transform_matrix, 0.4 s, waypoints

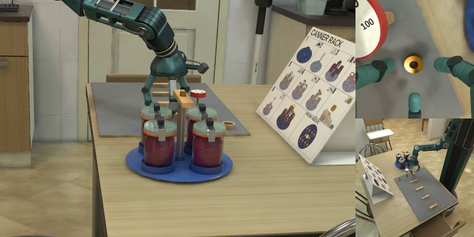R 363 -197 63, 0 0 -100, -92 -39 0, 58, tips 0 -38 153, 32 19 153, -32 19 153. Base. Camera -172 -1592 509, 36 88 -30, 93 -36 5
matrix: 0.386 -0.923 0.004 0.363 -0.923 -0.386 -0.003 -0.197 0.005 -0.002 -1.000 0.063; gripper: 0.058; thumb: 0.000 -0.038 0.153; index: 0.032 0.019 0.153; middle: -0.032 0.019 0.153
base: 0.000 0.000 0.000

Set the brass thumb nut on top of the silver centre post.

matrix: 0.386 -0.923 -0.005 0.364 -0.923 -0.386 0.002 -0.196 -0.003 0.004 -1.000 0.022; gripper: 0.028; thumb: 0.000 -0.022 0.153; index: 0.020 0.011 0.153; middle: -0.020 0.012 0.153
